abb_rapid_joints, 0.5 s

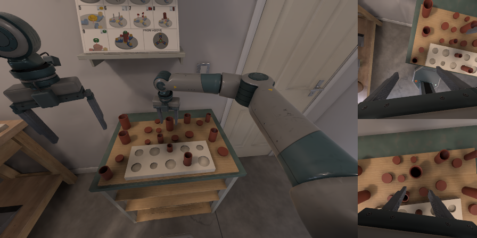R joints 95 13 -94 85 -93 87 -93, 670 -6 140, 14 -4 -99, -26 -97 1, 74. L joints 126 57 -99 124 -63 96 -93, 449 285 314, 0 0 -100, 34 -94 0, 128. Torso joints 719. Base. Camera 141 -7 595, 77 -8 -64, -10 -99 0
T_ROB_R: MoveAbsJ [95.1,13.2,-93.9,85.1,-93.2,87.4,-93.1], vmax, fine, tool0;
T_ROB_R: g_MoveTo 74.4;
T_ROB_L: MoveAbsJ [125.7,56.6,-99.5,124.0,-62.8,96.1,-92.7], vmax, fine, tool0;
T_ROB_L: g_MoveTo 128.0;
Set_torso [719.4];
Set_base [0.0,0.0,0.0];

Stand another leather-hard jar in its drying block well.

T_ROB_R: MoveAbsJ [93.6,9.9,-95.9,73.8,-98.9,83.2,-100.1], vmax, fine, tool0;
T_ROB_L: MoveAbsJ [125.7,56.6,-99.4,124.1,-62.7,96.1,-92.6], vmax, fine, tool0;
Set_base [-0.1,0.2,0.0];
